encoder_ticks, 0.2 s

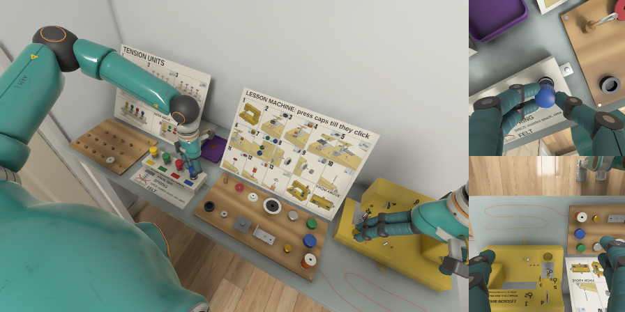R joints -54 104 91 105 -71 102 112, 355 -466 244, 0 0 -100, 0 100 0, 126, tips 0 -75 146, 12 74 147, -12 74 147. L joints 122 51 -99 111 -79 68 -40, 434 65 73, 0 0 -100, -53 -85 0, 17, tips 0 17 145, 12 -16 146, -12 -17 146. Torso joints 422. Base. Camera 78 -225 656, 61 25 -75, 44 -90 6
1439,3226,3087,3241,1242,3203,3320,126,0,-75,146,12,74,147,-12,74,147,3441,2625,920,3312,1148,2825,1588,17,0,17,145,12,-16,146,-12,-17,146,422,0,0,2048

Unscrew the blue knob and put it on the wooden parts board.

1437,3226,3086,3242,1242,3201,3320,126,0,-75,146,12,74,147,-12,74,147,3457,2622,898,3309,1160,2807,1899,2,0,6,140,12,-8,143,-12,-8,143,423,0,0,2048
